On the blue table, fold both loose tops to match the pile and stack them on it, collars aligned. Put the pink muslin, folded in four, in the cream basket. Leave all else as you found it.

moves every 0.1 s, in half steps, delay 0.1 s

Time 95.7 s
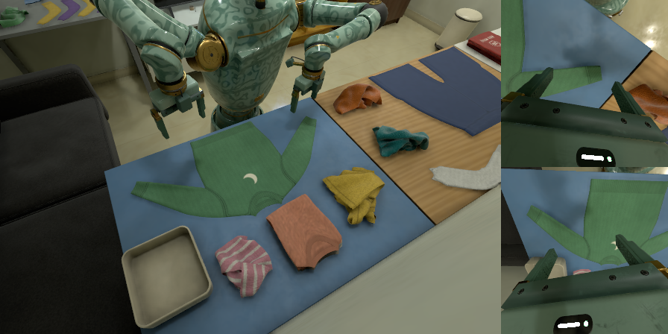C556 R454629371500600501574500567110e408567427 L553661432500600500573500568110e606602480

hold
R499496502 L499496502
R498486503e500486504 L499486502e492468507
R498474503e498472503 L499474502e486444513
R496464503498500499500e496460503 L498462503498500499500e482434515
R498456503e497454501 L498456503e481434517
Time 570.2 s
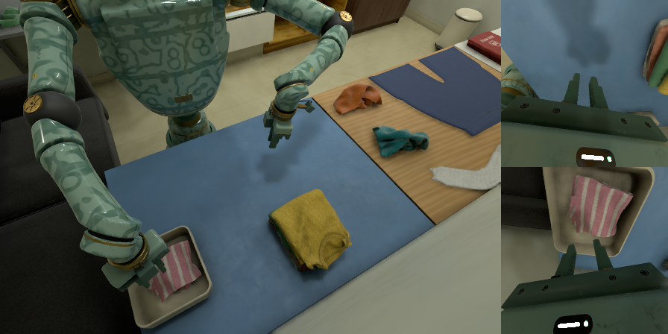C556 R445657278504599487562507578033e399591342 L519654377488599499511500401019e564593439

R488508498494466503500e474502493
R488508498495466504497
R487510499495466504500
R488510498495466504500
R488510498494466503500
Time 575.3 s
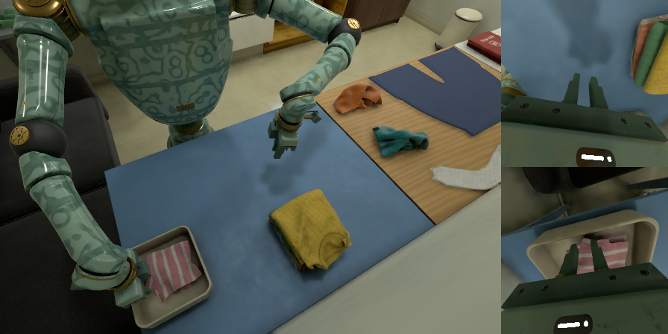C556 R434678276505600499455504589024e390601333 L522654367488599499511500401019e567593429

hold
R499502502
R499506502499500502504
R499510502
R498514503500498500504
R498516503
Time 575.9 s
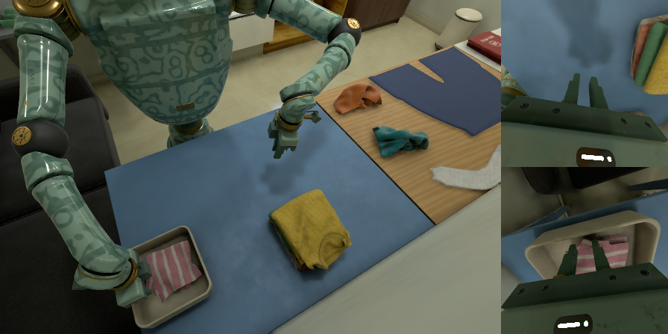C556 R433680277504600498455504589032e391602333 L523654367488599499511500401019e567593429

R500514504500500500500
R500510504
R499506502
hold
hold
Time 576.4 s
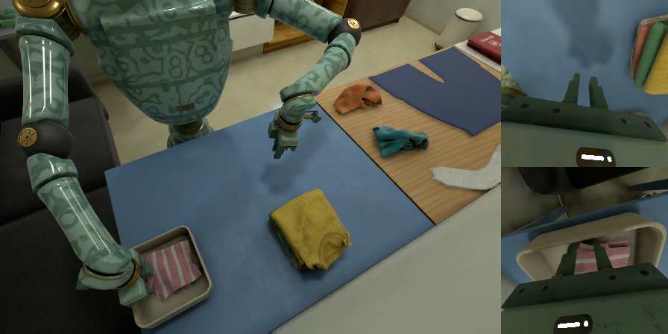C556 R433683277504600498455504589032e392603334 L523654367488599499511500401019e567593429

hold
R499502502
R499504502
R500506500
R500506500
R499506502
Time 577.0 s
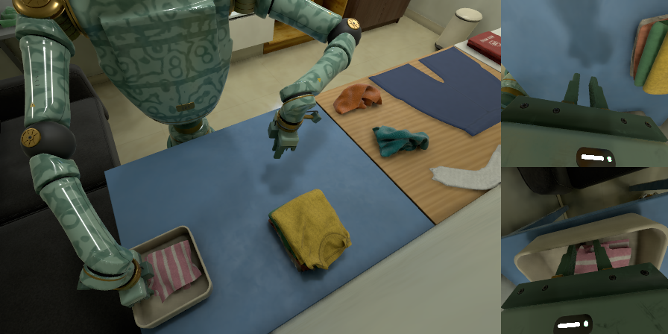C556 R433684277504600498455504589032e393604334 L523654367488599499511500401019e567593429

R501506503
R502506501
R500508500
R500498500
hold
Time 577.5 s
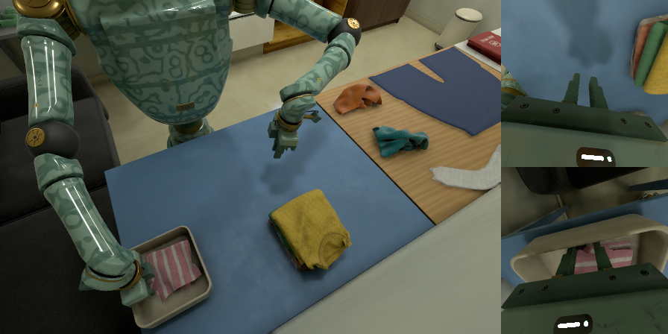C556 R433685277504600499455503589032e394604335 L523654367488599499511500401019e567593429

hold
R499500502
hold
hold
R500498500
R500494500
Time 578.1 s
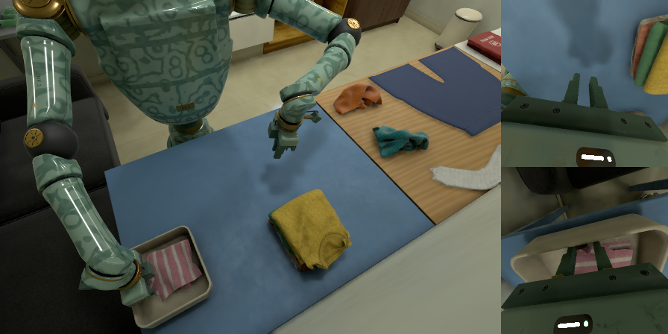C556 R433685277504600498455504589032e393604335 L522654367488599499511500401019e567593429

hold
hold
hold
R500498500500500500494
hold
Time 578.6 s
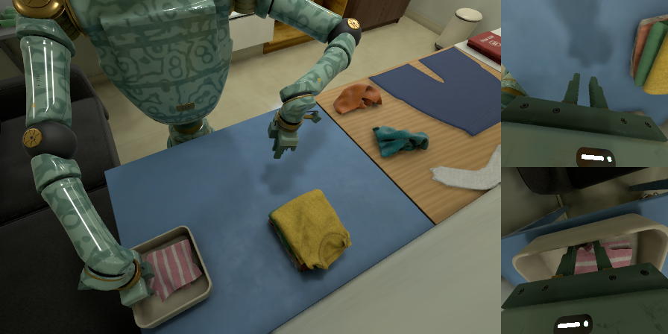C556 R433685277504600498455504589031e393604335 L522654367488599499511500401019e567593429

hold
hold
R499500502500500500493
hold
hold
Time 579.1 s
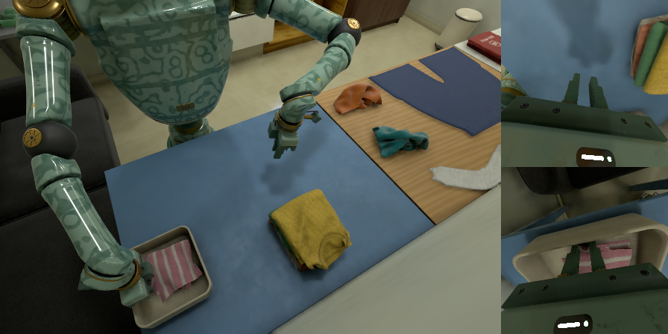C556 R433685277504600498455503589019e393604335 L522654367488599499511500401019e567593429

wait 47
R500498500500500500490
R500498500500500500490
R502498501500500500503
R499500502
R499500502500500500495
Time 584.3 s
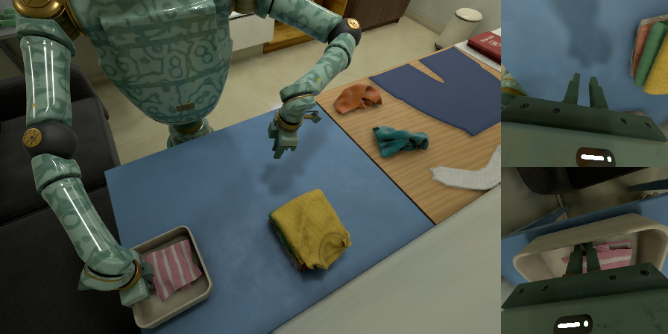C556 R433685277504600498455503589012e393604335 L522654367488599499511500401019e567593429

R499500502500500500494
hold
R500500500500500500495
hold
hold
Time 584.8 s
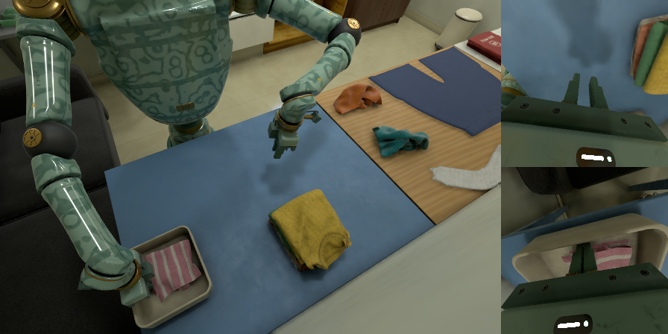C556 R433685277504600498455503589001e393604335 L522654367488599499511500401019e567593429

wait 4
R501498498498500499500
R500498496
R502496492497500498500
R505494487493500496500
R508494482491500495500
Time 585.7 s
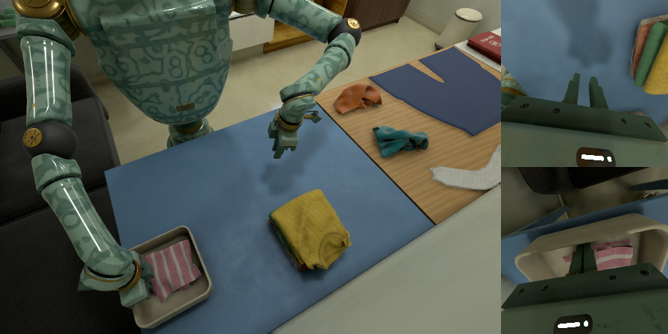C556 R434684276506600496455506589001e393604334 L523654367488599499511500401019e567593429

R509496480491500495500
R511496481490500494500
R511498481489500496500
R509498480490500497500
R511498481491500495500
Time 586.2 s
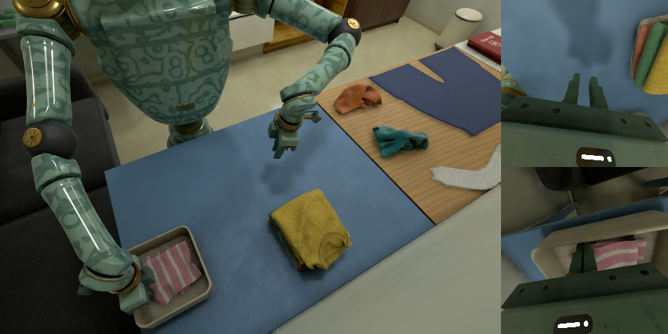C556 R436684271510599488455515588001e395604335 L522654367488599499511500401019e567593429

R512498482491502495500
R510498485493502496500
R509498489495500497500
hold
R504498497498500499500
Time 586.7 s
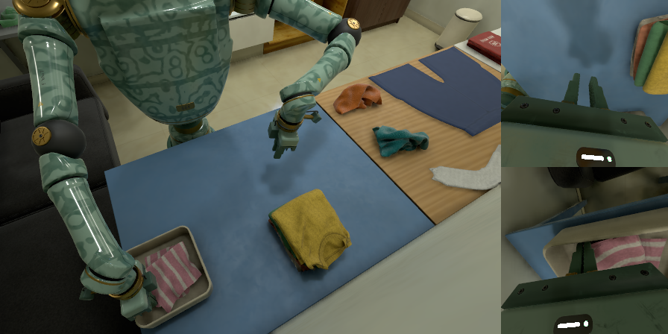C556 R439683267513598482457522587001e399603335 L523654367488599499511500401019e567593429

hold
hold
hold
R499496502
R499490502 L500498500499498502500
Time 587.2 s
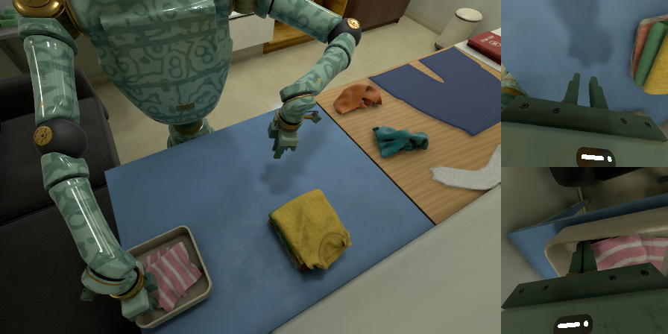C556 R439683266513597482457522587001e398603335 L523654367488599499511500401019e567593429

R499478502498500499500 L498498499500498504500
R501468503 L498498499498496508500
R500460504 L498498499497496510500
R502452508 L500500500499496511500
R501448510498500499500 L500500500499494511500
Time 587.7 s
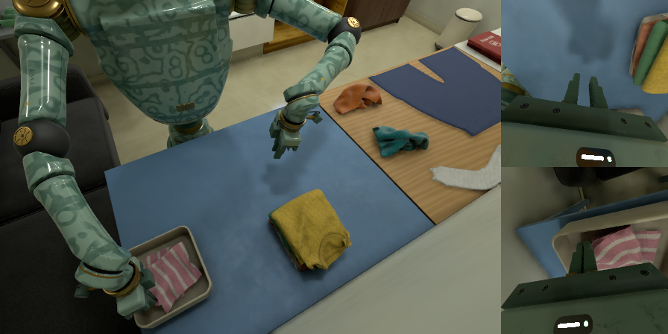C556 R440674267513597481457523587001e389601333 L522654367481598497514500401019e568594431

R501446510 L499498497499494511500
R503446511e469474490 L497498496499494511500
R505442512498500499500e472470489 L497500498499494511503
R504440514497500498500 L497500498498494512500
R505436516496500495500 L497498498497494514500
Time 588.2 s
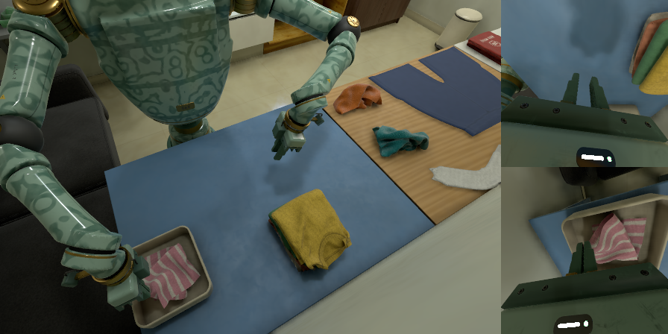C556 R441659270514597478457526587001e379595330 L522654366471596494519500402022e568594434

R504434518496500495500 L495498497497494514500
R505428519496500495500 L493498496496492516500
R506428522496500495500 L494498494496492516500
R507426524496500495500 L494498494496492516500
R508426527496500495500 L492500493496494516500
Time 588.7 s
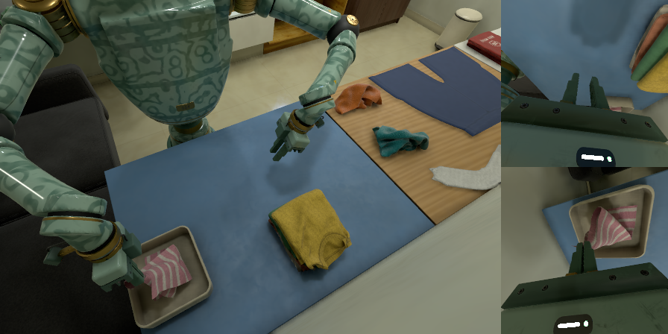C556 R442641276518595474459532585001e371588329 L520654365458590489526500403022e568595437

R509424530494500494500 L490500492496494516503
R509426530494500494500 L490498492495492513500
R509428533496500495500 L492498493495492513500
R511430534496502495500 L491498495496494516500
R515430536494502494500 L493500496496494516500
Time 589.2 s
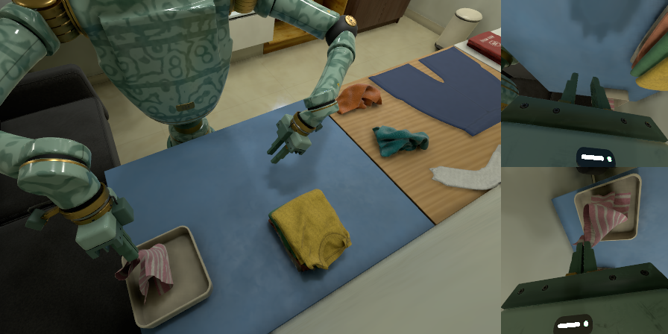C556 R444622284523592469461538584001e366580329 L518654363447583482532500405025e568597440

R516426541494500494500 L493500496494494515500
R519426545494500494500 L492498493495494513500
R521424548494500494500 L492498493495494513500
R524426552494500494500 L492500493494494515503
R526430556491500495500 L493500496494494515500
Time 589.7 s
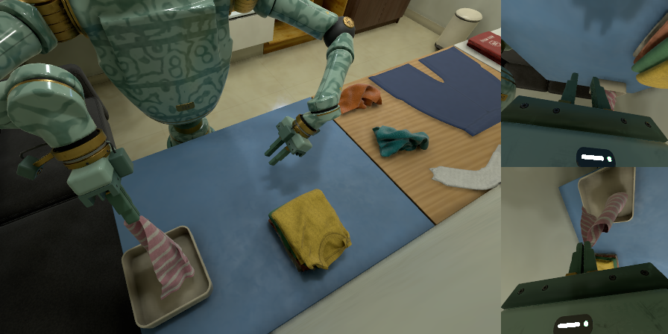C556 R450602295527589463463545581001e365570328 L516654361438575475537500407028e568599443

R527436558491500495500 L493500496495494513500
R527446558494500494500 L494498494495494513500
R528458557494500494500 L492498493495494513500
R528474557494502494500 L494498494493496512500
R528486557496502495500 L494500494494496510500
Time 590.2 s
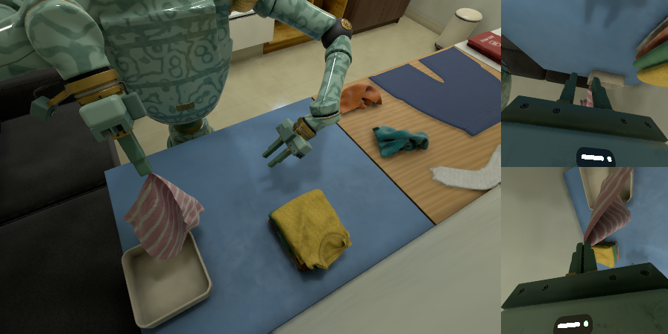C556 R457589311531584457467553578001e370560328 L514654359431565469541500409028e567601445

R526492556497500496500 L494500494496496507500
R528494557498500495500 L494498494497496505500
R527496558498500495500 L496498495497498505500
R529496559497500496500 L496500495497498505500
R527498554497500496500 L496500495499498506500
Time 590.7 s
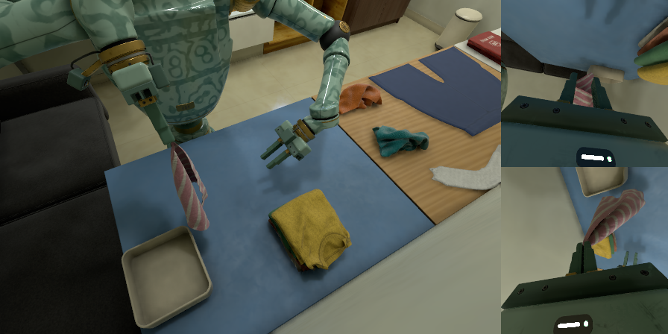C556 R464588326534582454469556577001e378554328 L513654358428560465544500410028e566603445

R524498548 L496498495499498506503
R516500534499500497500 L497498496498498503500
R509498521
R504498509
hold
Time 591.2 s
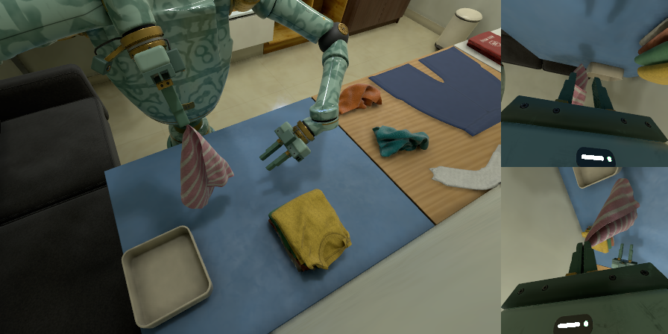C556 R468588334536581453471557577001e383550329 L513654357427558463545500411031e566604445

hold
hold
hold
hold
hold
